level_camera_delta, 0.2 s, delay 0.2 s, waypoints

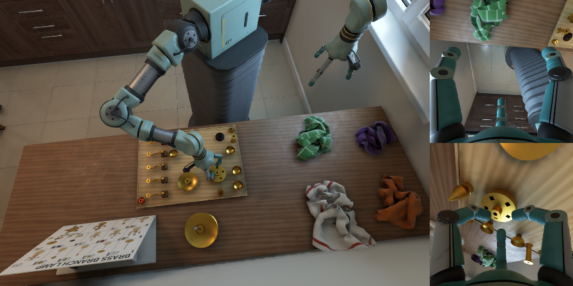R -31 942 271, 32 93 -16, -1 18 98, 39, tips 0 -28 132, 24 14 132, -24 13 132. L 401 614 552, 0 100 0, -75 0 -66, 142, tips 0 82 147, 71 -41 147, -71 -41 147. Base. Camera 1010, -2 92 39, 100 2 0

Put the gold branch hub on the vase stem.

R500510500500500500501t500499500i500500500m500500500 L500499500500500500500 B501500500
